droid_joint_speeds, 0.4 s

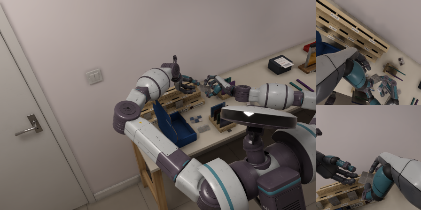R joints 86 64 -66 119 11 -37 123, 799 -181 188, 50 68 -53, 86 -40 30, 25, tips 24 27 133, 25 89 135, 9 56 79. L joints 133 24 -106 82 118 -56 112, 815 -122 223, -22 -85 -47, -44 -34 83, 32, tips 21 -31 153, 30 -84 155, 6 -84 154. Torso joints 419. Base. Camera -408 534 1361, 70 -23 -67, -41 -91 -11

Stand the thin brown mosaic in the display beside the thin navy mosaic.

[-0.01, -0.01, 0.01, 0.00, -0.02, -0.01, 0.02, 0.92, 0.000, 0.000, 0.000, 0.000, 0.000, 0.000, 0.000, 0.000, 0.000, -0.03, -0.02, 0.01, -0.01, 0.00, 0.01, 0.01, 0.75, 0.000, -0.006, 0.000, 0.000, 0.006, 0.000, 0.000, 0.006, 0.000, 0.000, 0.000, 0.000, 0.000]
